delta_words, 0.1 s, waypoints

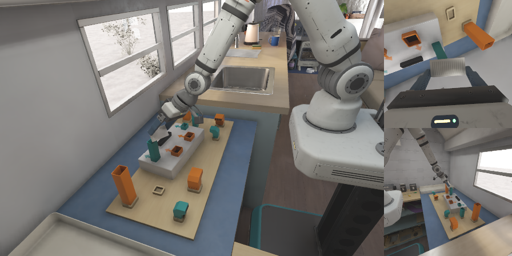R -141 398 615, -65 76 5, -45 -33 -83, 86. Camera 628, -3 55 84, 100 6 0

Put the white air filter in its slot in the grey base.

R left 3 away 71 tipaway 13 cw 3 tipleft 12 close 5
